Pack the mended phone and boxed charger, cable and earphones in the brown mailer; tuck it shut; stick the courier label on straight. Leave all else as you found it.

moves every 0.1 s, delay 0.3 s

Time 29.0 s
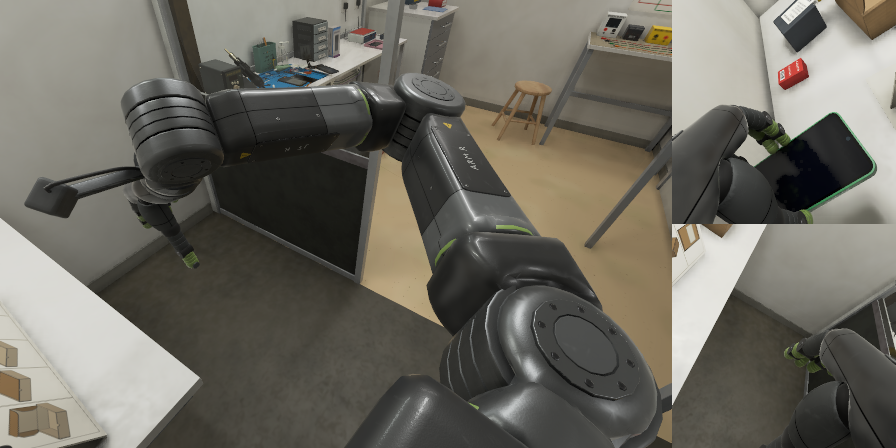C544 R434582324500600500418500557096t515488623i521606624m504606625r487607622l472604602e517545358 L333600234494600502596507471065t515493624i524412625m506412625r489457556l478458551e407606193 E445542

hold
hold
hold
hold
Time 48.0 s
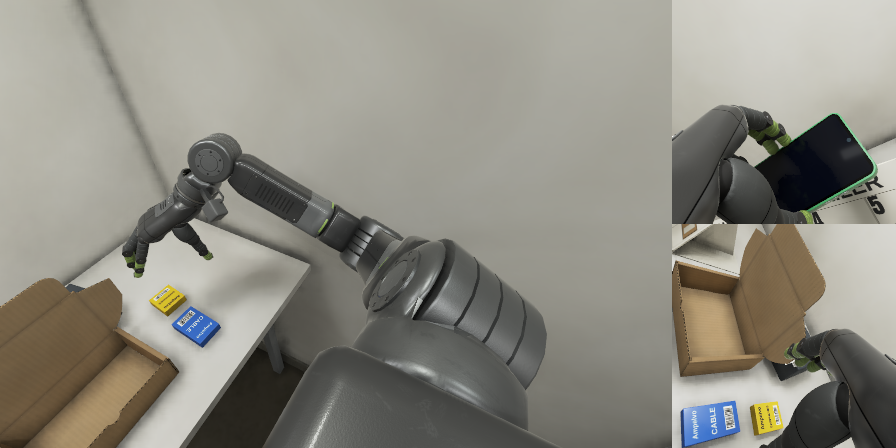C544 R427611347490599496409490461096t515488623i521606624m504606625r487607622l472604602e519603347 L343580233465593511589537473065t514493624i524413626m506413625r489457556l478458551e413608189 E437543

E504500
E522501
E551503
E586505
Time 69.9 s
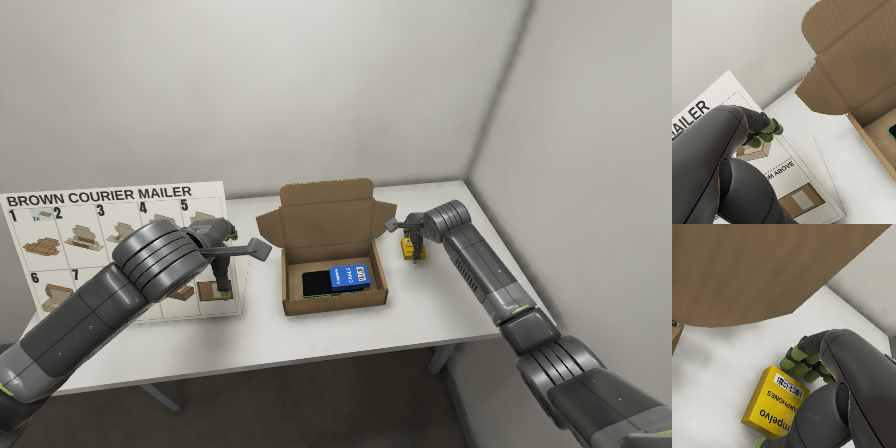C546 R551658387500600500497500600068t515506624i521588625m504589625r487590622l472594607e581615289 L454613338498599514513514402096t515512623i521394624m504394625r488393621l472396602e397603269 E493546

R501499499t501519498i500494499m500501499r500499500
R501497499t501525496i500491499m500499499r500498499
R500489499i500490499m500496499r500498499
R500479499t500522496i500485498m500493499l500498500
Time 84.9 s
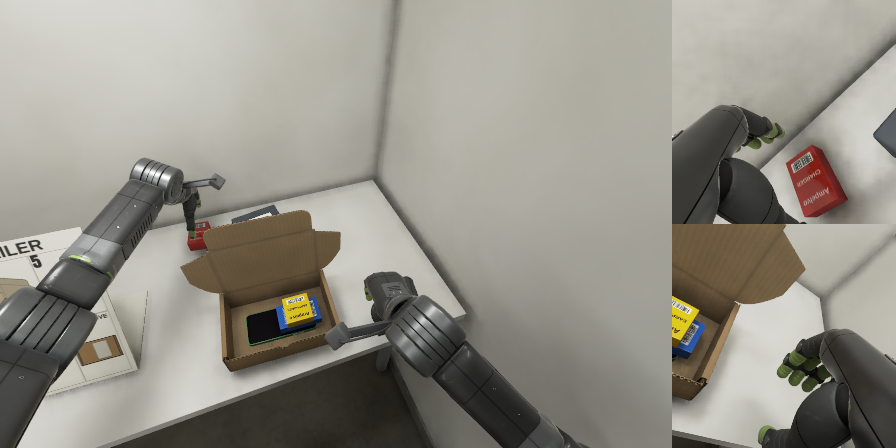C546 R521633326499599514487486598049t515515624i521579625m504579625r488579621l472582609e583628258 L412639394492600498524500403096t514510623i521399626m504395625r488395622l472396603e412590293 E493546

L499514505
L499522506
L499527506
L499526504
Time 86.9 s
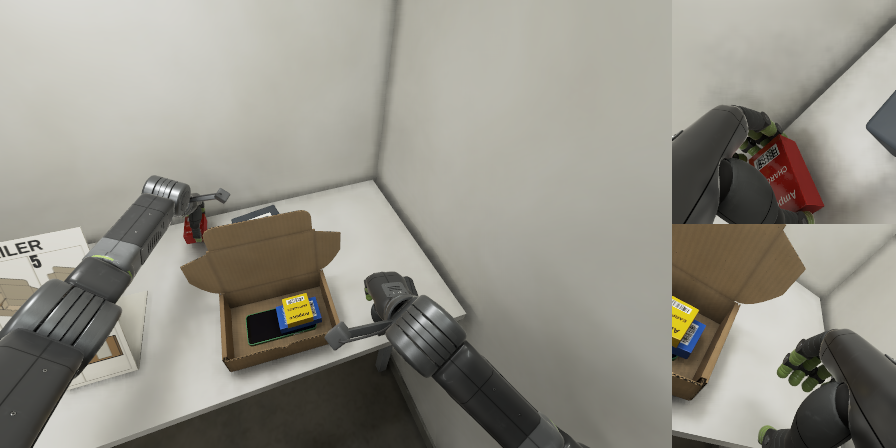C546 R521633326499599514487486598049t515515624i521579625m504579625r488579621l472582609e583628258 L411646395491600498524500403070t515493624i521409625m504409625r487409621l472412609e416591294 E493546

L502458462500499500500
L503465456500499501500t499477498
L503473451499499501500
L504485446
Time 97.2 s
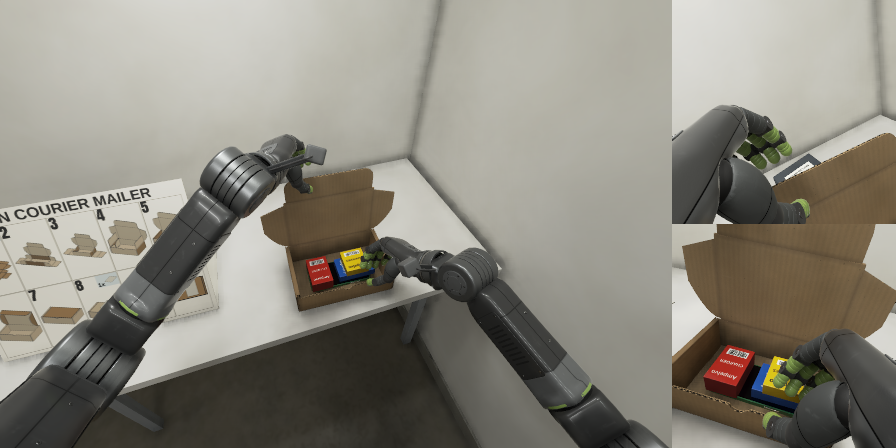C546 R520638352447585503477482596024t515527624i521567625m504566625r488567621l473569609e594621264 L487592376535584541516538409045t515483624i521424625m504423625r488422621l472421609e424603289 E493546

R490518500 L506517507t500496500r500505500l500505500
R491513499t500502500i500498500m500498500r500498500l500497500 L505512505t500496500i500505500m500505500
R494507499t500505500i500496500m500496500r500495500l500495500 L503507503t500496500i500505500m500505500r500505500l500505500
Ri500496500m500496500l500495500 Lt500496500i500505500m500505500r500505500l500505500
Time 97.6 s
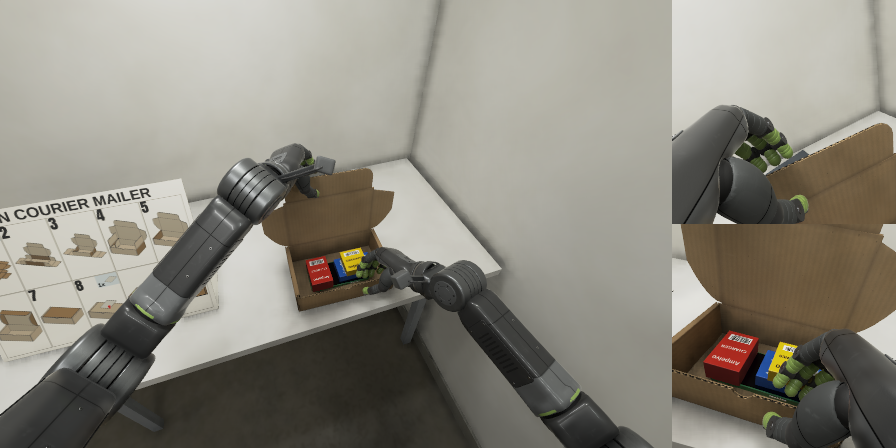C546 R517648352447585503477482596024t515527624i521567625m504566625r488567621l473569609e592623262 L490599380535584541516538409036t515479625i521428625m504427625r487428621l472426609e426605288 E493546

Rt500504500i500495500m500495500r500495500l500495500 L500500499t500495500i500505500m500505500r500505500l500505500
Rt500504500i500495500m500495500r500495500l500495500 Lt500495500i500505500m500505500r500505500l500505500e496498501
Rt500504500i500495500m500495500r500495500l500495500 L499499499t499495500i500505500m500505500r500505500l500505500
Rt500504500i500495500m500495500r500495500l500495500 Lt499495500i500505500m500505500r500505500l500505500
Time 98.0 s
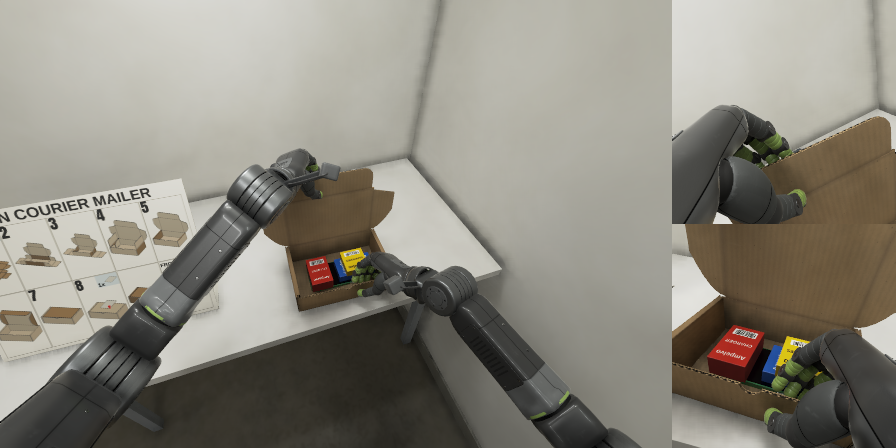C546 R515651352447585503477482596016t515532624i521563625m504562625r488562621l473564609e590624262 L491602381535584541516538409025t516474625i521434625m504433625r487435621l472433609e428606288 E493546

Rt499504500i500495500m500495500r500495500l500495500 Lt500495500i500505500m500505500r500505500l501506500
Rt500499500i500495500m500495500r500495500l500495500 Lt500495500i500505500m500505500r500505500l501506500
Ri500495500m500496500r500496500 Lt500495500i500506500m500505500r500505500l500506500
Rt500506498i500498499m500500499r500496500l500497500 L499498499t500495500i500506500m500505500r500505500l500505500
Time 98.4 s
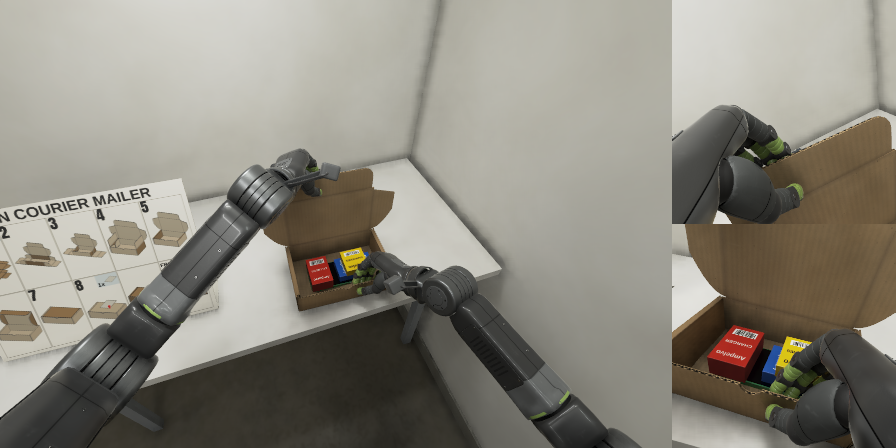C546 R515650352447585503477482596005t515535625i521556626m504555625r488555622l472556609e590624262 L491602381535584541516538409011t515467625i521441626m504441625r487442622l472440609e427605288 E493546

Rt501514496i500495497m500499498r500499500l500499500 Lt500495500i500506500m500505500r500504500
Rt502520493i499493496m500497498r500497500l500497500 Lt500495498i500504498m500500499r500505500l500503500
Rt502520493i499492497r500497498 Lt501488495i499507496m500501498
Rm500496499r501495498l501498499 Lt502481492i499510495m500502498
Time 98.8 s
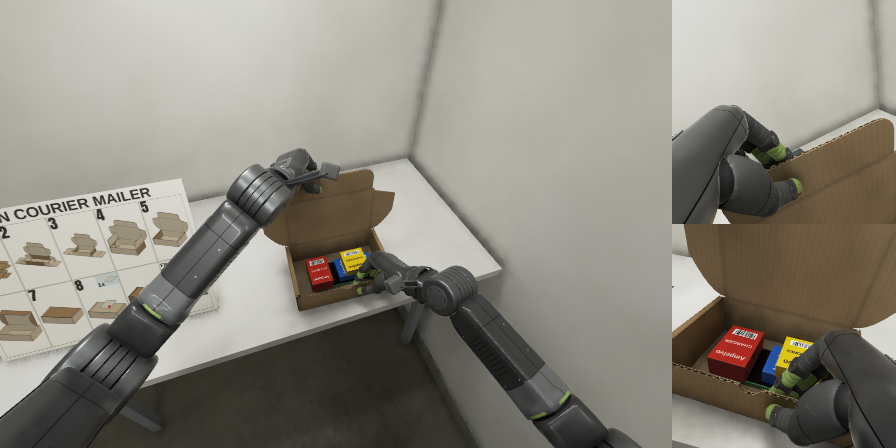C546 R516650352447585503477482596000t515537624i521551625m504552624r488551622l472552609e590624262 L491602381535584541516538409002t515463625i521445627m504447626r487448622l472447609e427605288 E493546

Rl501498499 Li499511496
Rt502518493 Lm500503499
L499498497503501500500i499512495
Rr500496498 L500499496509501501500i499513495
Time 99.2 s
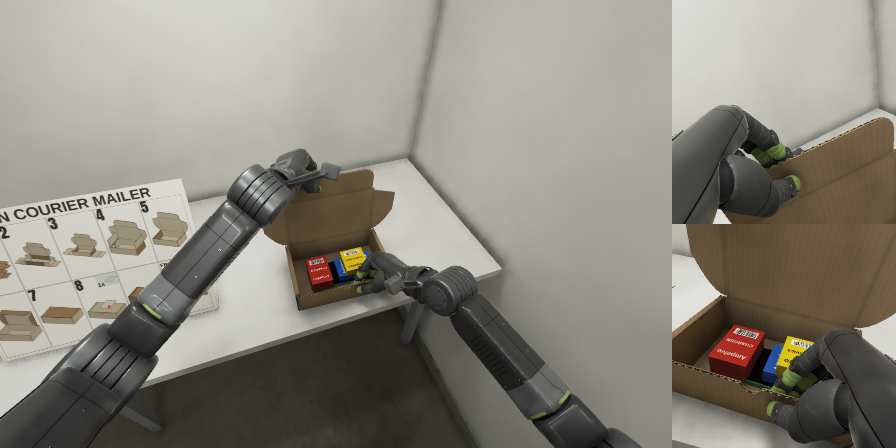C546 R515650352447585503476482595000t515538624i520551625m504552625r488551622l472552609e590624262 L491603381535584541516538409000t515460624i521445626m504447624r487451622l472449609e427605288 E493546

L500500496513500502500
L500501495514500502500
L500502495515500502500
L500503494517500503500
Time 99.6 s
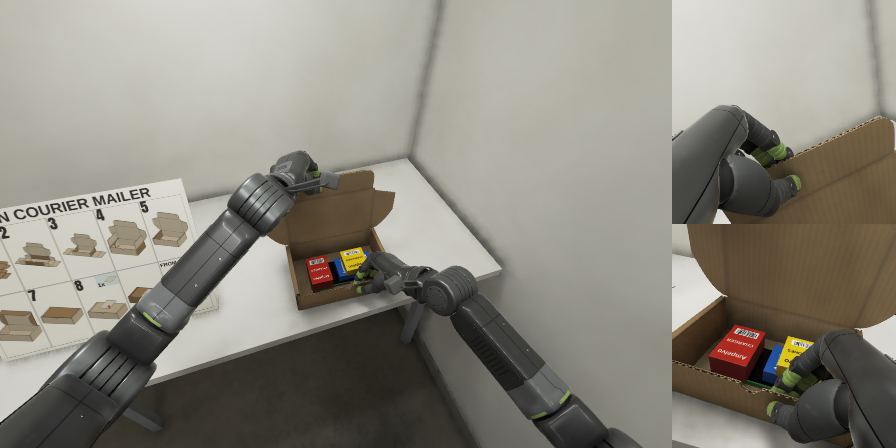C546 R515650352447585503476482595000t515538624i520551625m504551625r487551622l472551609e590624262 L492603381534580549515547413000t516460624i522445626m504448624r487451622l472449609e427608285 E493546

L500504494519500503500
L500504494520500503500
L500505494520500503500t499484494i497513495
L500505495520500503500e517521472
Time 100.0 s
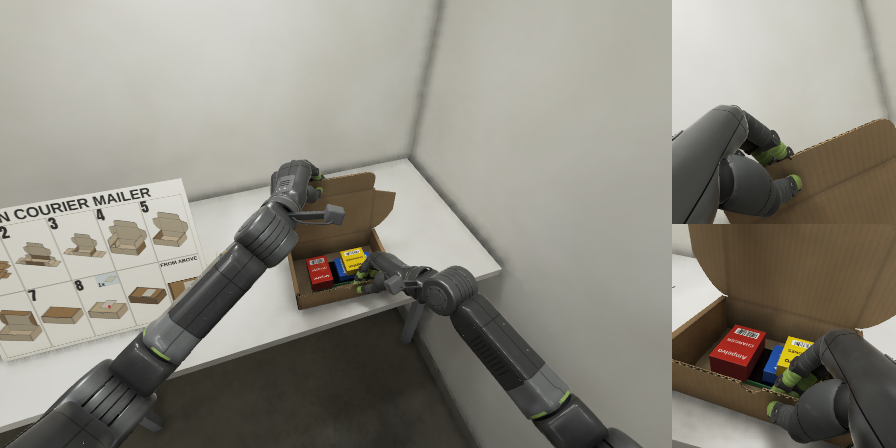C546 R515650352447585503476482595000t515538624i520551625m504551625r487551622l472551609e590624262 L492603380531569565513565425000t517460624i523445626m504448624r487451622l472449609e427613279 E493546

L499506496519500503500e520518474
L498507497516499503500e519514478
L498508497514499502500e514509484
Rt501517493m501496497r501495498 L498509498513500502500e505504492
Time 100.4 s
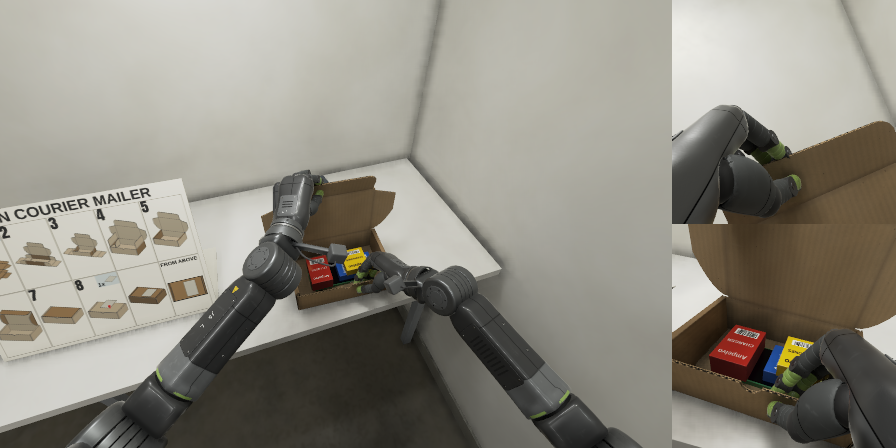C546 R515650352447584503476482595000t515538624i520551625m504551625r487551622l472551609e590624263 L492604378529547583509585449000t516460624i520443626m504448624r487451622l472449609e433623266 E493546

L498509498510500501500t499485495i500516494e497501498
L499510496505500500500m500504498r501503499e494500499
L499510496e495500498
L499511496t498487495i498516494r501505498l501502499e497501497
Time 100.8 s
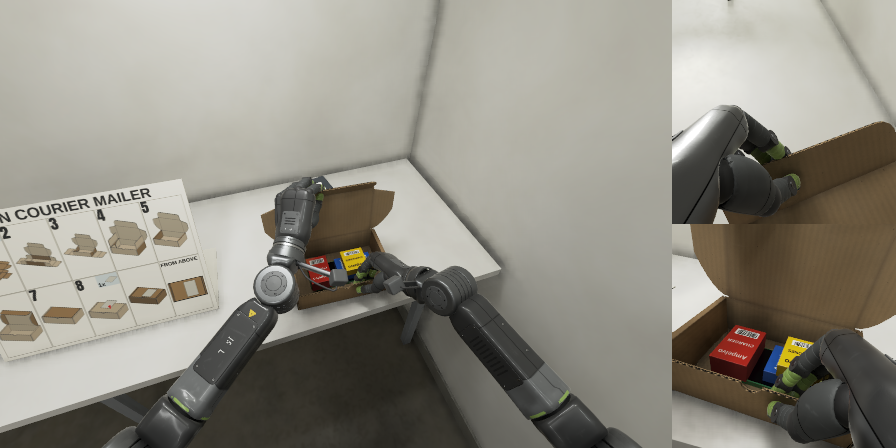C546 R515651352447584503476482595000t515538624i520551625m504552624r487551622l472551609e590624263 L493606378527534590505593463000t516459623i520443626m504447624r487451622l472449609e436626262 E493546

L500513495
L500515494
L500516495t499493497i498507497m501503498r501504498l501501500
L499516498t501499500i500498501m500500501r501501500l501500500
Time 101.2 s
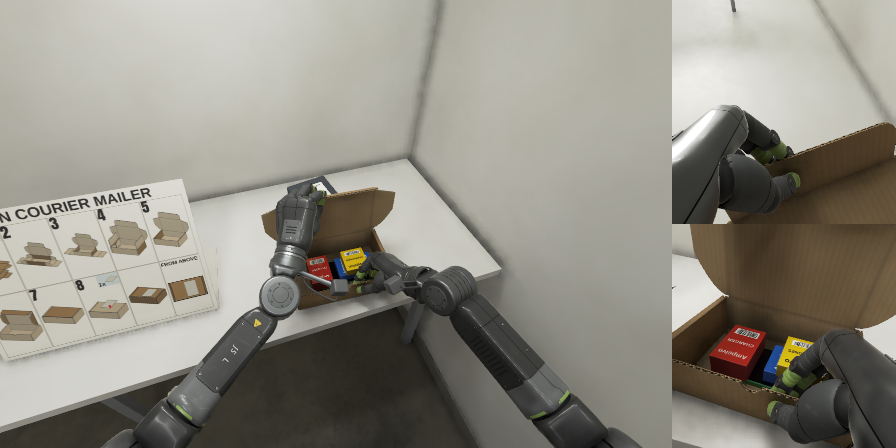C546 R515650352447585503476482595000t515538624i520552625m505552624r487551622l472551609e590624263 L493608375527530591505594467000t516458624i523445626m504446625r487449623l472449609e434626261 E493546

L498516499t501499499i501496500m500499500r501501499l500499500
L498514500t501499499i501496500m500499499r501502499l500499500
Rt500509497i500496498m500498499r501497499l500499500 L499513501t501499499i500496500m500499499r500502499l500500499
Rt500501500i500500501m500500501r500500501l500501500 L499512502t501500499i500496500m500499499r500503498l500500499
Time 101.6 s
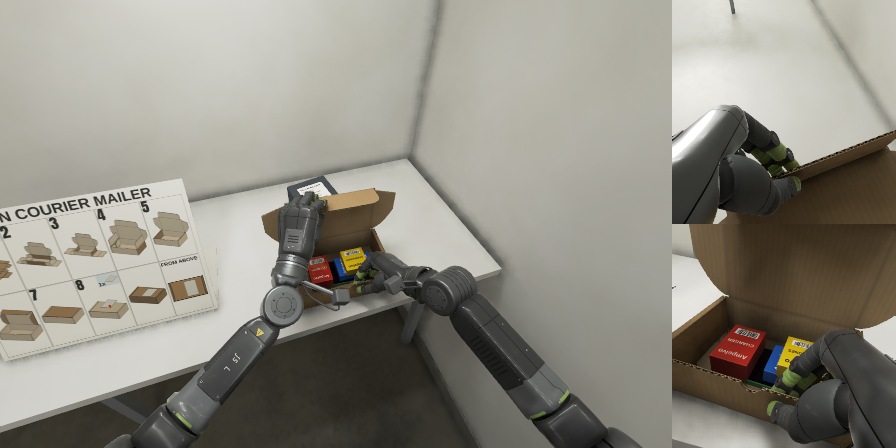C546 R515650352447585503476482595000t515538624i520552625m505552624r487551622l472551609e590624263 L494611373527530591505594467001t516461625i522445626m504445626r487444624l472447610e434626260 E493546

Rt500499500i500501500m500501500r500501500 L498508499t500504500i500494500m500497499r501500498l499495500
Rt500499500i500501500m500502500r500502500l500502500 L496499493t500512500i499491500m500492499r501494497l500486499
R502496500t500498499i500503499m500502499r500503500l500502500 L491489483498500498500t499507500i499497500m500496499r501497497l500492499e493505483
R506488499t500498500m500503500r500503499l500503500 L485482473497500497500t499508500i499495499m500492499r501497496l501491498e484504478
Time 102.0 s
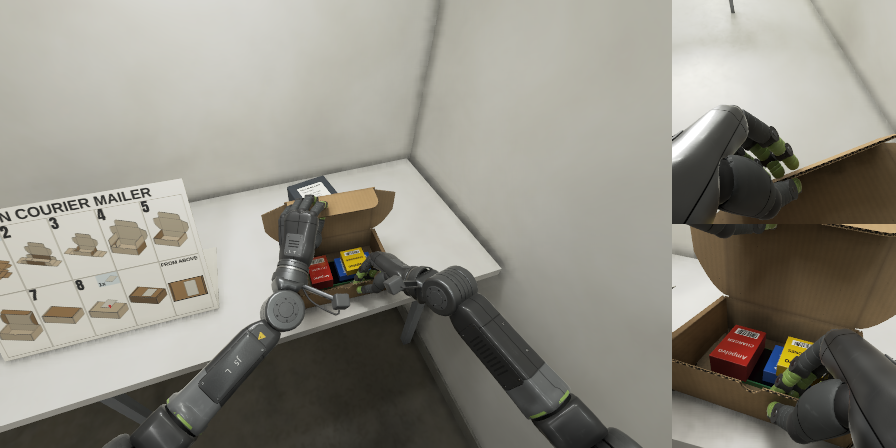C546 R515650352447585503476482595001t515537624i520553626m505553625r487552623l472552610e590624263 L494614373527530592505594468007t516463624i523440626m503440626r486438625l472442610e433626260 E493546

R509479499t500492500i500511500m500510500r500511499l500509500 L479484470493500494500i499498499m501495500r501497498l501497499e486506471
R508473499t500492501i500511501m500511501l500511500 L472489476487501490500t500508500i499492499m501492500r500492500l500492500e488505471
R507471500t500500501i500503500m500503500r500504500l500506500 L468493481484502486500t500503500i500497500m500500501r500497501l500498501e475497482
R515471509498500503500t500498500i500503500m500504501r500505500l500507500 L464495483481502484500t500507500i500494500m500496500r500494501l500494500e453486493
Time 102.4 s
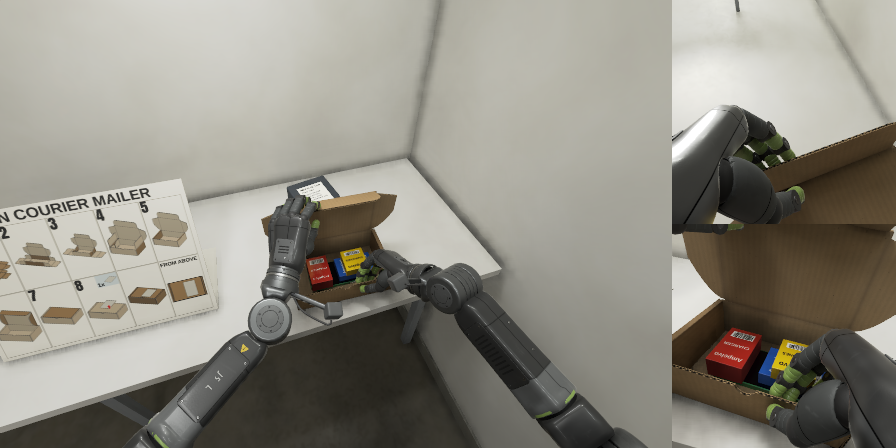C546 R518646352447585503477482596009t515533624i520558625m505558624r487557622l472557609e592623263 L488609363528535589509592462027t515473624i521432625m504430624r488432620l473429609e428629250 E493546

R526472520495501507500t500500499i501501500m500501501r500502500l500503500 L459497482477502482500t500503500i500498500m500499500r500498500l500498500e441476498
R534474526493502510500t500493499i501507500m500507500r500508500l500508500 L460499486475503482500t500505500i500496500m500496500r500495500l500496500
R537476528493502511500t500499500i500501500m500501500r500501500l500501500 L463500493475503481500t500502500i500499500m500499500r500498500
R538477530493502512500t500494501i500505500m500505500r500505500l500505500 L466504505475503481500t500503500i500498500m500498500r500498500l500498500
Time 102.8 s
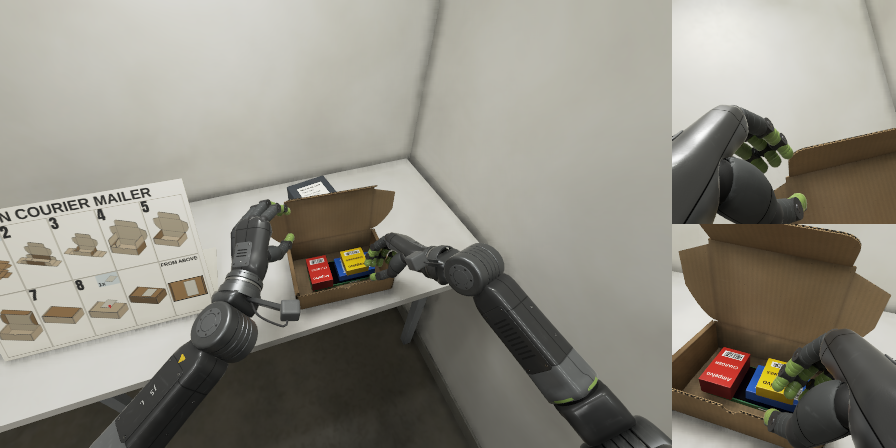C546 R525634356443582501478484596020t515529624i521564625m504565625r487565622l472567610e598618268 L474607354541550576527574438039t515480624i521426625m504426625r488426622l473423609e411624245 E493546

R535478532493502511500t500498500i500502500m500502500r500501500l500502500 L472507517475503482500
R529479538493502510500t500493500i500507500m500507500r500507500l500507500 L476510529475503482500
R520480544493501510500t500499500i500501500m500501500r500501500l500501500 L480512538476502482500
R510484546494501509500t500495500i500505500m500505500r500505500l500505500 L485510535481501485500e491473532
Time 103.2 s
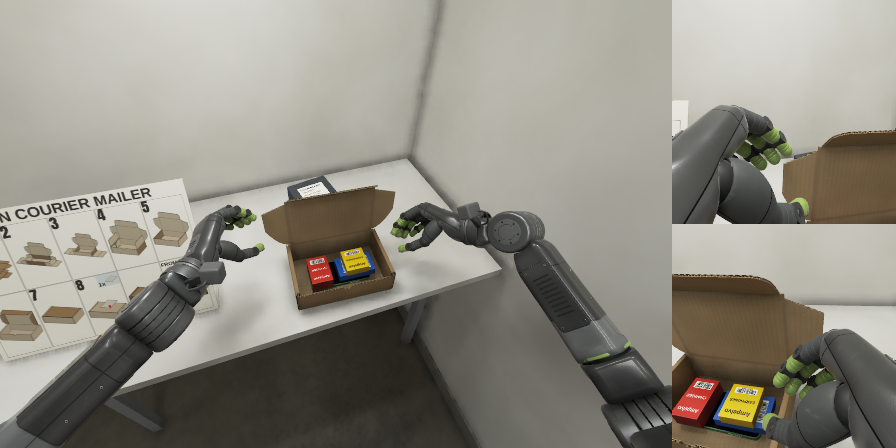C546 R538625366431572495483490598029t515525625i521569625m504569625r487569622l472571610e602613273 L461609354557560557538543418044t515483624i521424625m504424625r488423621l473421609e395613247 E493546

R503486547496502507500t500499500i500501500m500501500r500501500l500501500 L490506526486501489500e496479525
R499489538497502505500t500495500i500504500m500504500r500504500l500504499 L494503514492501494500
R499491526498501503500i500503500
R500495512499501501500 L500500498
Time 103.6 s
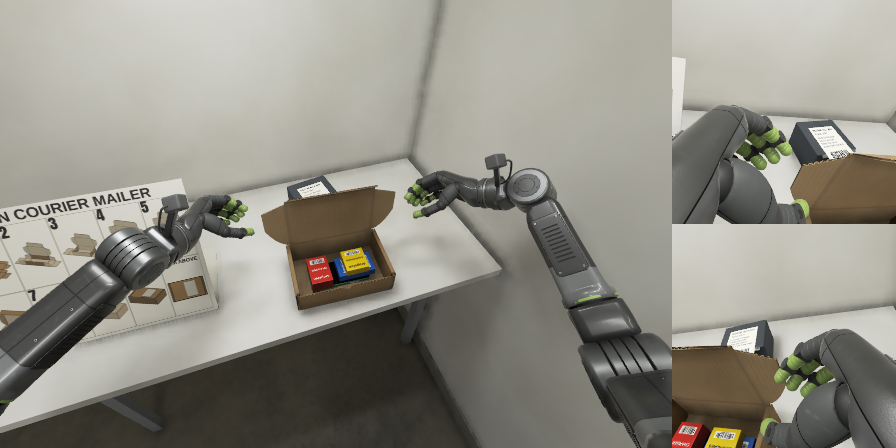C547 R545617385422561490485498599038t515520624i521573625m504574625r487574622l473576610e598606288 L454613367572559536541506409045t515483624i521423625m504423625r488423621l473421609e388600259 E493546

R500497503t500499500l500501500
hold
R500499500500500500500
R500499500
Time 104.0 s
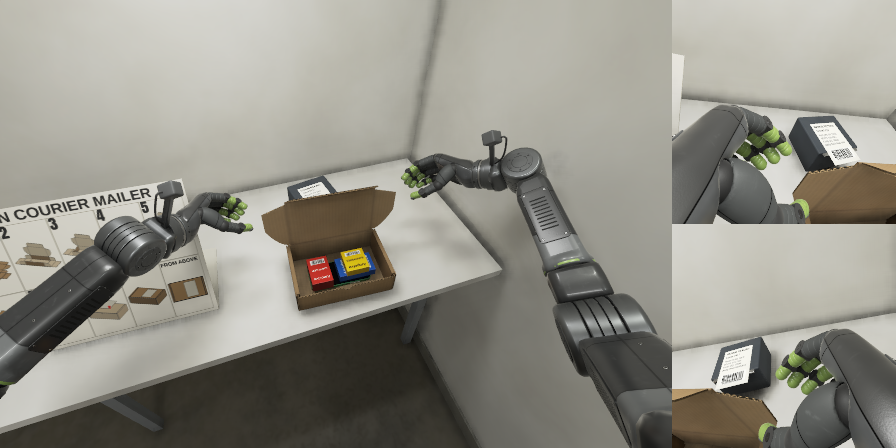C546 R545614395419557489486500599045t515517624i521577625m504576625r487577622l473579609e591600299 L454614369575558533541500409045t515483624i521423625m504423625r488423621l473421609e387597263 E493546

hold
hold
hold
hold
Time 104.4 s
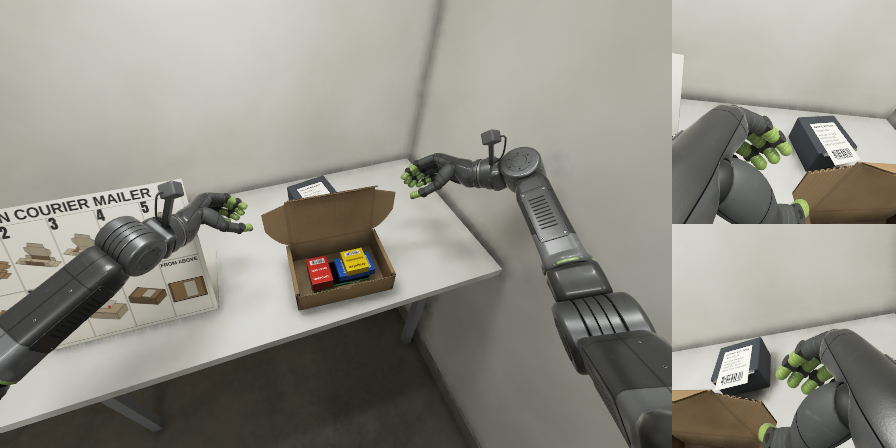C546 R545614395419557489486500599045t515517624i521577625m504576625r487577622l473579609e591600300 L454614369575558533541500409045t515483624i521423625m504423625r488423621l473421609e387597263 E493546

R501499498 L501499498
hold
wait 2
R494503499500501500500t500502500i500499500m500499500r500499500l500498500 L505503503t500498500r500501500l500502500
R488508499t501508499i500496499m500498499r500494500l500494500 L511507508500501500500t501493500i500503500m500501500r500505500l500505500
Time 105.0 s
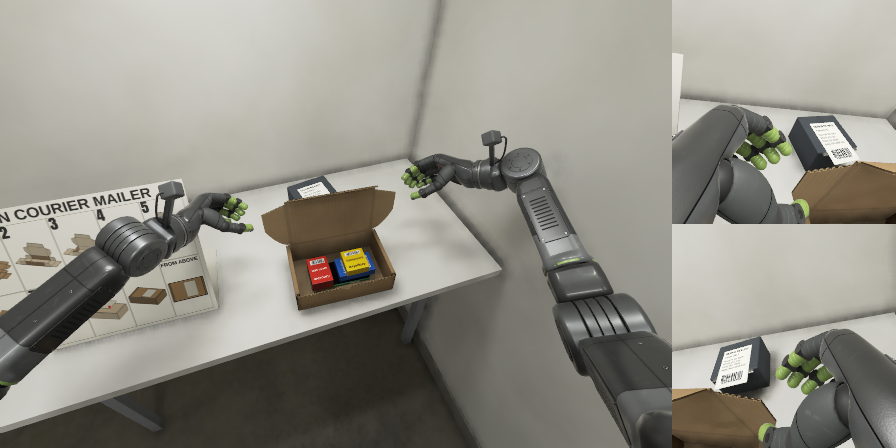C546 R545614395419557489486500599045t515517624i521577625m504576625r487577622l473579609e591600299 L454614369575558533541500409045t515483624i521423625m504423625r488423621l473421609e387597263 E493546

R482512498500501500500t500505500i500495500m500495500 L517512511t500498500i500502500m500502500r500502500l500502500
R480514497t500504500i500495500m500495500r500494500l500494500 L519514512500501500500t500496500i500507500m500507500r500505500l500505500
R481513497t500503500i500496500m500496500r500495500l500495500 L518513509t500497500i500504500r500505500l500505500
R485509497t500503500i500495500m500495500r500494500l500495500 L514509506i500504500
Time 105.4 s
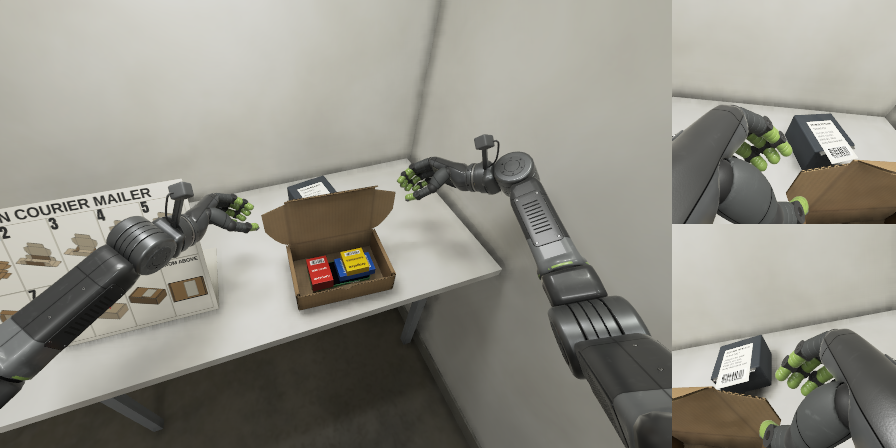C546 R541617395419557490487500599037t515522624i521573625m504574625r487572622l473574609e589602299 L458617372575558532540500408039t515479624i521425625m504424625r488426621l473424609e391599266 E493546

R492503498t500503500i500496500m500495500r500494500l500495500 L508505502t500497500i500504500m500504500r500505500l500505500
Rt500503500i500496500m500495500r500494500l500495500 Lt500497500i500504500m500504500r500505500l500505500
Rt500504500i500495500m500495500r500494500l500495500 Lt500497500i500504500m500504500r500505500l500505500
Rt500504500m500495500r500494499l500496500 Lt500497500i500504500m500504500r500505500l500505500
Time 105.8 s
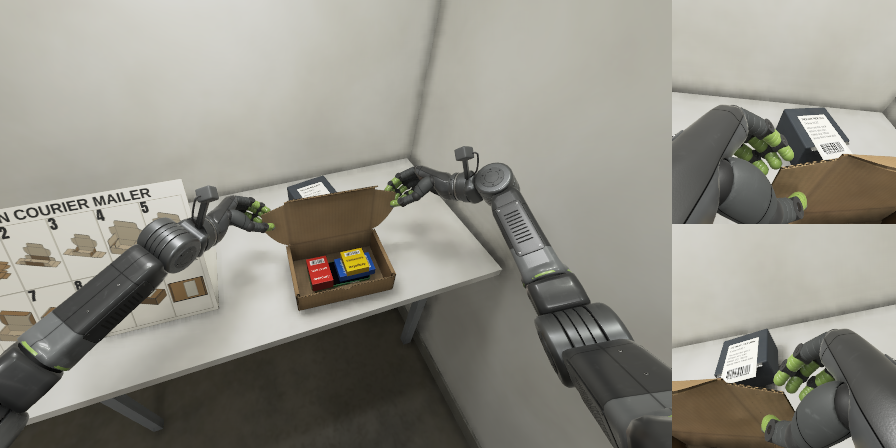C547 R535622394419557490488500599029t515525624i521568625m504569625r487566622l473569609e587605298 L464622375575558532539500408031t515477624i521430625m504430625r488431621l473429609e396602269 E493546

Rt500504500i500496500m500495500r500494499l500496500 Lt500496500i500504500m500504500r500505500l500505500
Rt500504500i500495500m500495500r500494500l500496500 Li500504500m500504500r500505500l500505500
Rt500504500i500495500m500495500r500495500l500496500 Lt499496500i500504500m500504500r500505500l500505500
Rt499504500i500495500m500495500r500495500l500496500 Lt499496500i500504500m500504500r500505500l500505500
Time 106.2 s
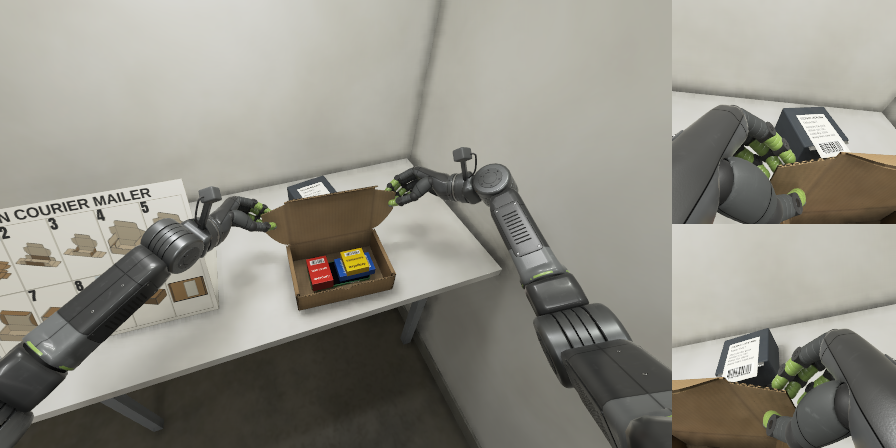C546 R535622394419557490488500599019t515529624i521563625m504562625r487558622l473563609e586605298 L464622375575558532539500408022t516473624i521436625m504436625r488438622l473436609e397603270 E493546

Rt499504500i500495500m500495500l500496500 Lt500496500i500504500m500504500r500505500l500505500
Rt500505500i500495500m499495500l500496500 Lt500496500i500505500m500504500r500505500l500505500
Rt500505500i500495500m500495500l500496500 Lt500496500i500505500m500504500r500499500l500504500
Rt500505500i500496500m500499500 Lt500496500i500505500m500505500r500498500
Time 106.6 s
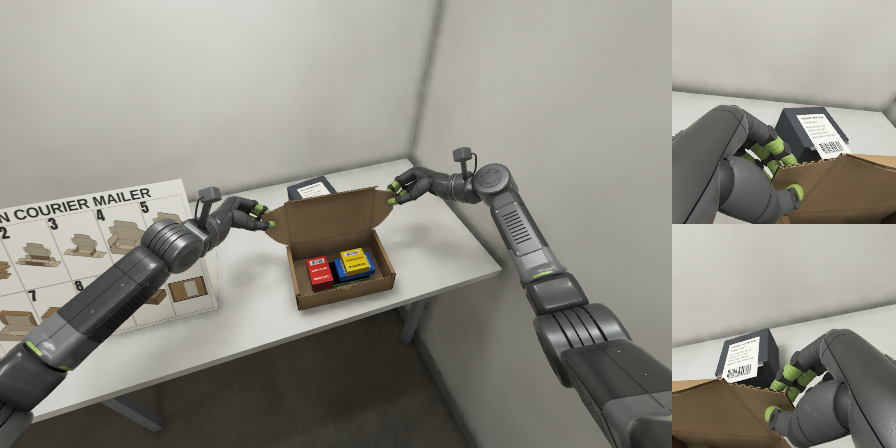C547 R535622394419557490488500599008t515534624i521557625m504556625r487552622l473558609e586605298 L464622375575558532539500408013t515468624i521441625m504441625r488444622l473442609e397603269 E493546

Rt501508497i500496498m500497498r500497500l500495500 Lt500496500i500505500m500505500
Rt502518492i499491495m500494496 Lt500495500m500504500
Rt504527487i499487493m501491495 Lt500496499i500503499m500501499r500501499l500503500
Rt504528487r501495498 Lt502485494i499508496m500504497r500503499
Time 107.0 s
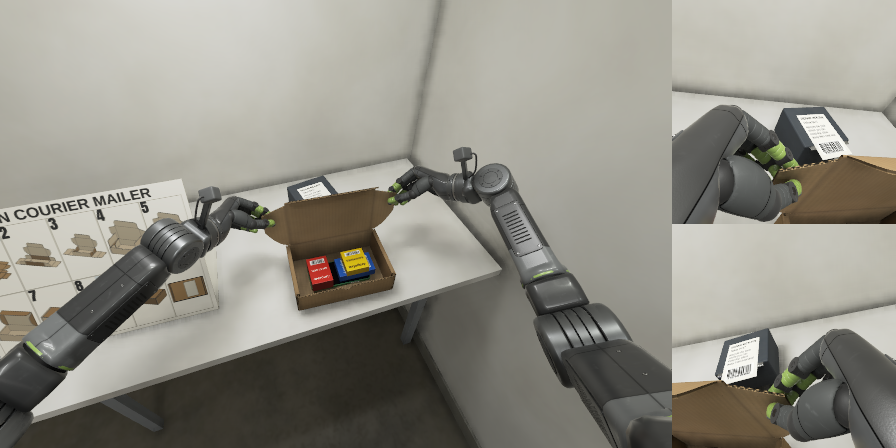C546 R535622394419557490488500599001t515537625i521552626m504553626r487551622l473553609e586605298 L464622375575558532539500408002t515464624i521446626m504446625r488444622l473447609e397603270 E493546

Ri498487494m501491495r502495498 Lt503475489i499513494m500507496r500503499l500503500
R500499498500502500500 L501499497500499500500t503473487i499515493m501508496r500503499
R500499493500511500500t503526488m500491496 L503499493500490500500t503473487m501509496
R501500487500521500500 L506499489500480500500i496515493l500501500
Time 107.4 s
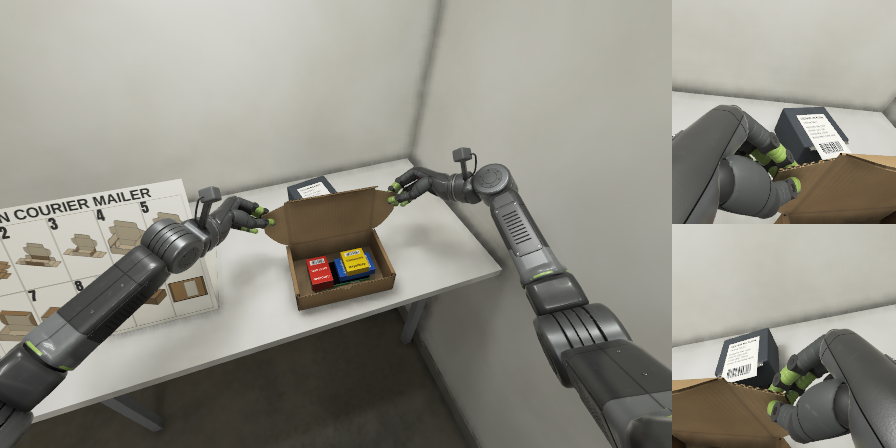C547 R535622394419558490488500599000t516539624i523551624m505552625r487549622l473550609e586605298 L464622375575558532539500408000t515461624i521448625m504447625r488445621l473449609e397603269 E493546

R501500484500525501500 L508498486501475499500r501503499
R499500484500526501500 L509498487501474499500i492514493e541533488
R496500486499525501500 L510499489501474500500e543526494
R494500487499524501500 L510500492500475500500
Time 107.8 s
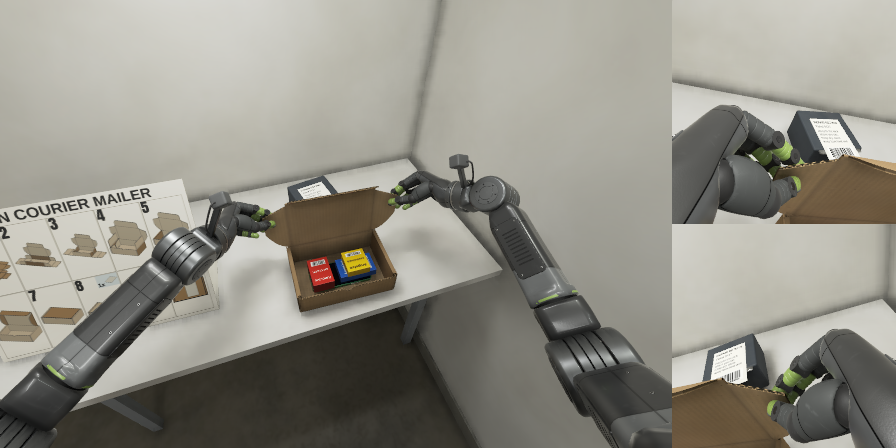C547 R535622391419558507508499600000t516539624i520551624m505552626r488550622l473550609e590609291 L465622373568558545556500417000t516461624i528450625m504447625r487445621l473451610e403609266 E493546

R493500487500524501500 L511500492500475499500t505474488i499515493m501510495r501506497
R492501486500524502500 L512501491500475499500e541510506
R489502484500526502500e450523477 L516502490501474499500e539504511
R487503483500527502500e456517479 L520503490502474499500e546502511
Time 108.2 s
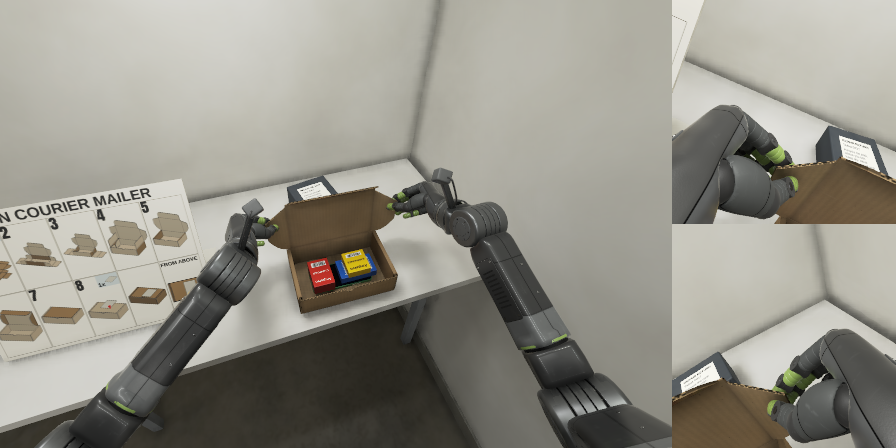C546 R534622387427558535543499590000t516539624i519551625m505552626r488549622l473550609e586619279 L467622370546558567582500443000t513460623i519449625m504446626r488444622l473451609e419621263 E493546

R485503483501522503500t502526488m500491495r501495497e469511483 L522504491502479499500t506475488r500504498e545502507
R486504485502515503500e481506486 L521504493502485499500e536500504
R488504488502508502500e491504489 L518505495502492499500m499509495r500501500
R490504491502503502500t501526488r500499499e499502492 L514505496502497499500
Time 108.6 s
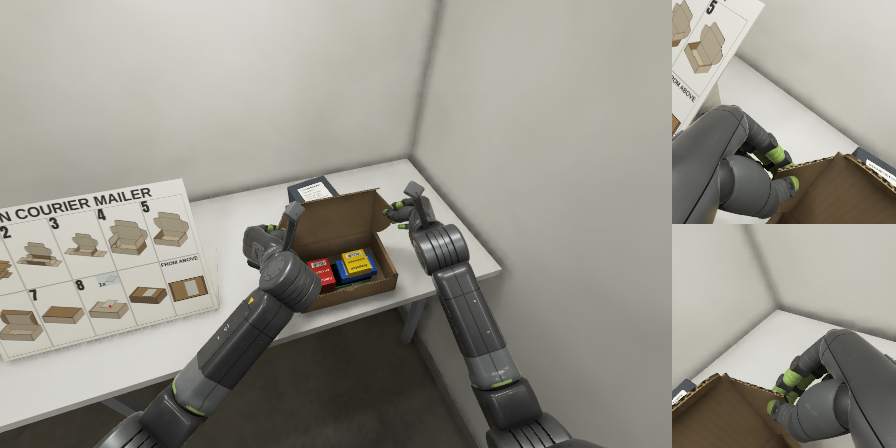C546 R531622381445556562575500567000t516540624i519552625m505552625r488548621l473550609e566629268 L473622366517555582598500479000t515460623i519448625m505447625r488447620l473451609e441624267 E493546

R491505492502501503500e503502493 L512505497503499499500e505500500
R491505493502500503500e503502493 L512505497503500499500e501499502
R493504495e502501496 L509504499
Re501500499 L507503501t503475488m501508496
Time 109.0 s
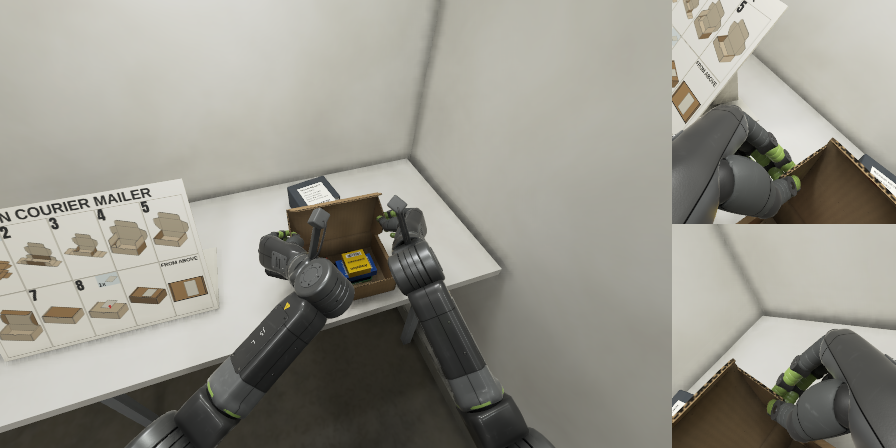C546 R528623377449552569580499560000t516540624i519553625m504551625r488546619l473550609e564630265 L478623364510552585599500488000t516460624i519446626m504448625r488448620l473451609e447624267 E493546

Rt499525488
hold
R495502499 L506503501t502475489
R495504497500498501500e505500497 L506505499500503499500
R496506494501498501500e510500495 L507507496501503499500
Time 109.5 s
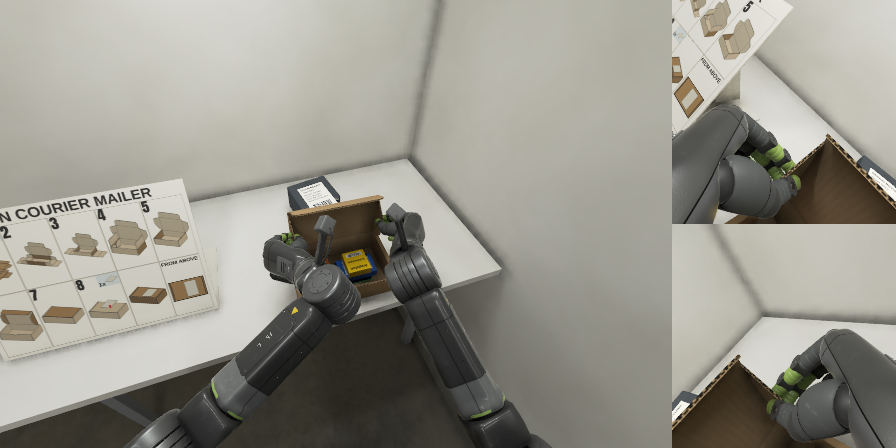C546 R528624376449550570581500559000t516540624i519554625m504552625r488546619l473550609e565631263 L479624363508549587599501490000t516460623i519445626m503447625r488448620l473451609e447624267 E493546

R497510491501498502500e515500492 L508510493501502499500
R498512489501498502500e513501489 L508513491501502499500t501476488
R498515488501498502500e508502484 L508515490502503498500
R498516488502498503500e505502482 L507517490503503498500
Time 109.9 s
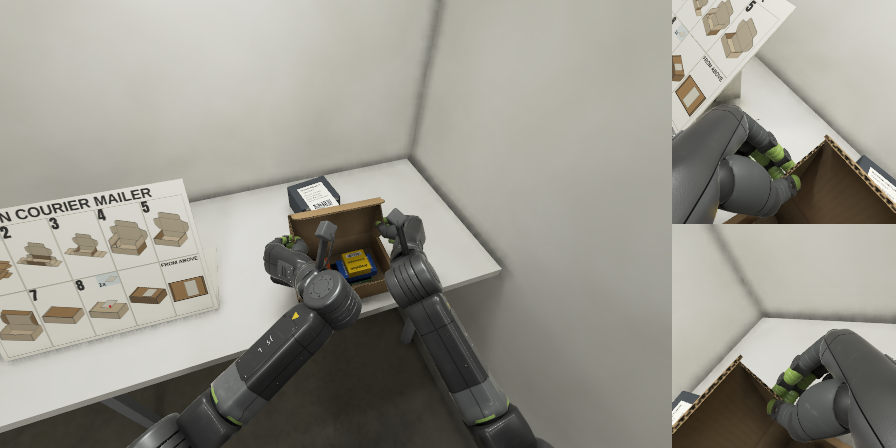C546 R528625375449548571581499559000t516540624i519554625m504552625r488546619l473550609e567631261 L479625362508548588599501490000t516460624i519445626m503447625r488448620l473451609e447625266 E493546

R498518489502498503500t498525488e508501483 L507519491503503498500t500477489i501520492m502510495
R497518491502498503500e508501485 L506519493503503499500
R497517493502498503500e504501487 L505518495502502499500i502522490
R497516495501498502500e501501488 L504517496502502499500
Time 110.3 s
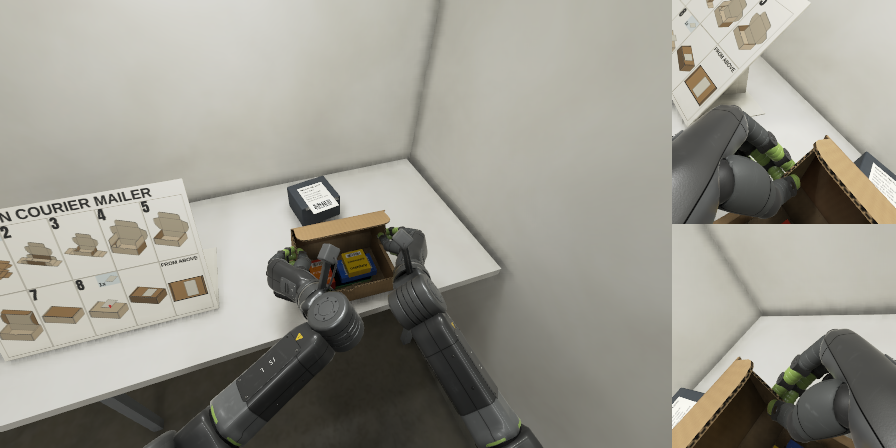C546 R529630370447543573581499559000t515540624i519555625m504553626r488546619l473550609e570632255 L481630357509543590599501490000t516459623i519444626m503446626r488448620l473451609e446627262 E493546

R498514497501498501500e501500491 L502515497t499477490i503520491
R499512499 L500513498501502498500
R501509500500498501500 L498509499i501521490m499511494
R502506501i500482492l499500500 L496507500
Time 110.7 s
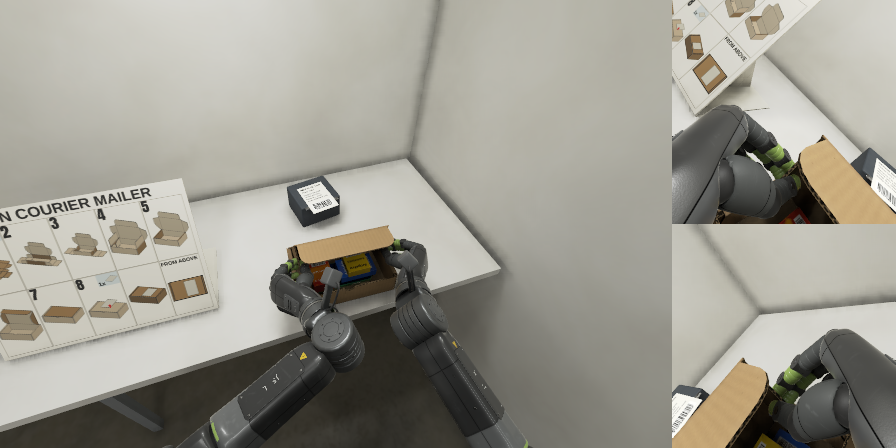C546 R530635367446538575581499559000t514540624i519555625m504553626r488546619l473550609e571632249 L482635354509538592599501490000t517460623i519445626m505446626r488448620l473451609e445629258 E493546

Rl496501501 Lt499476489i501521491l496499500
R499504501 L499504502499502500500i498518492l493498501
Rt502524489i502481492l493502501
Lt497474488i496516493m501507496l491498501
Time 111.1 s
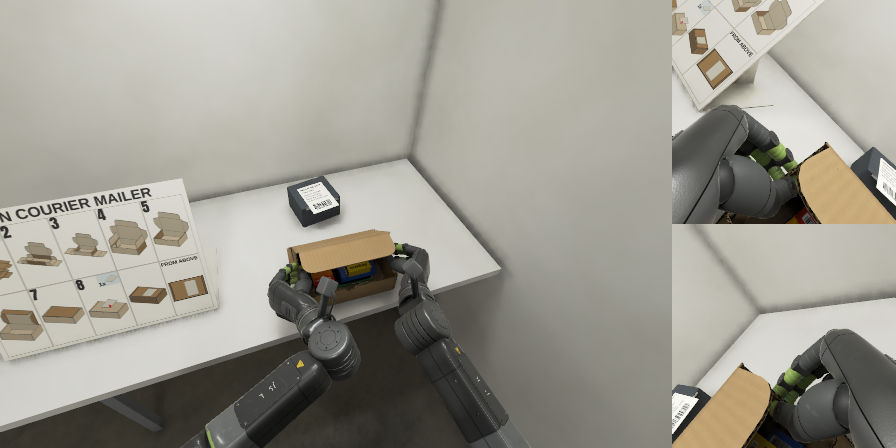C546 R531637367445536575580499560000t513540623i518554625m504553626r488546619l476548608e572632247 L481638353510537592599500489000t517461624i522447625m503448625r488448620l477453609e443629256 E493546

Rt501519492i501485494m500492496l496502501 Li494514494m501506497l497499500
Rt499507498i498495498m500498499l497500501 L501503502i495516493l498500500
R497503500t498500500i497500500m500501501l499500500 Li497518492l500501500
Rt499499499i498501499m500502500r500502500l499502500
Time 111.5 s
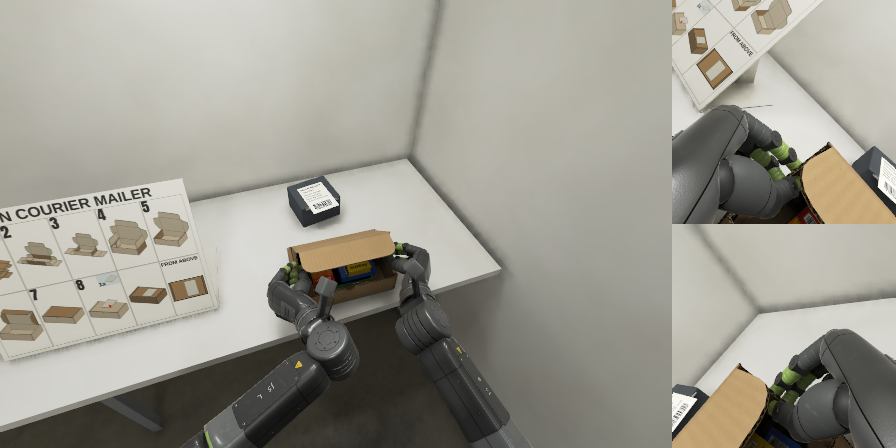C546 R532638367445536575580500560000t515540624i522553625m504552625r488546619l476548608e573632247 L480638353510537592599500489000t517461624i523447626m503448624r488448620l475451609e443629256 E493546

Rt499499499i499502499m500502499r500503500l500500499
R498502501t499498499i499502499m500503499r500503500l500501500
Rt500495500i499505500m500507500r500508501l497507501
Rt501489501i500512500m500509500r499516501l495520502
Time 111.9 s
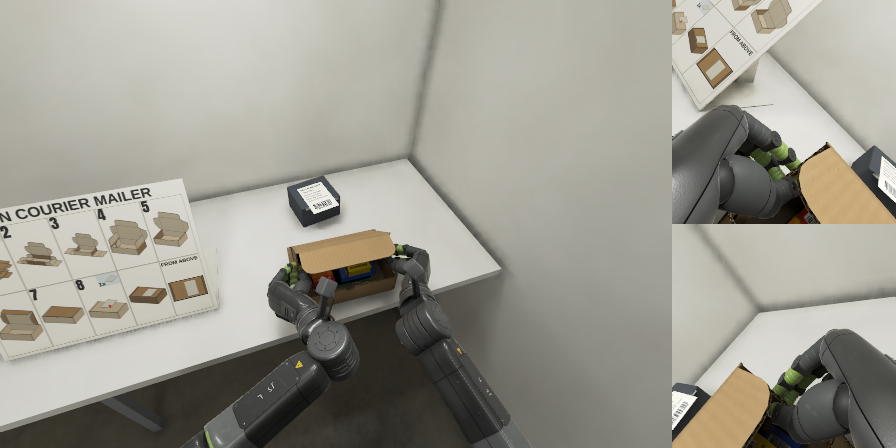C546 R531638366444537574580500560003t514538624i518556625m504555626r488547619l477549608e573632247 L481638353510537592599500489000t517461624i524447626m503448625r488448620l477452609e443629255 E493546

Rt501491501i502512500m500511499l492525501
Ri502507500m500507500r500510501l496516500 Lt496475488l500500499
Rt501498500i503501500m500503500r500506501l499504499
Ri502498500l501498500
